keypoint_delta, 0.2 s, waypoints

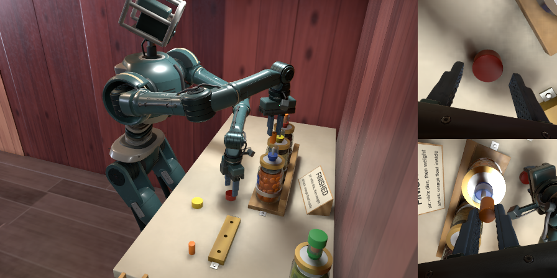R 234 490 993, 0 100 0, -97 0 -25, 20. L 99 743 1006, 0 100 0, 33 0 -94, 61. Base. Camera 791, 1 47 88, 100 -2 0

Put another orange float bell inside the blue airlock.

R506502501497501498506501501 L500500500499499500500499500
